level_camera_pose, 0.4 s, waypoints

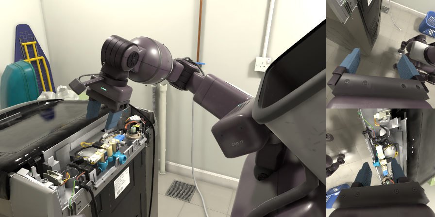R -153 268 592, -32 95 -2, -85 -28 44, 50. L -92 385 238, 9 63 77, 99 6 -16, 94. Camera 448, 0 37 93, 100 -1 0
R462567398468595498415472544050 L477596310509563577599506484094

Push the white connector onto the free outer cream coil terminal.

R462566398468595498415472544050 L477596309
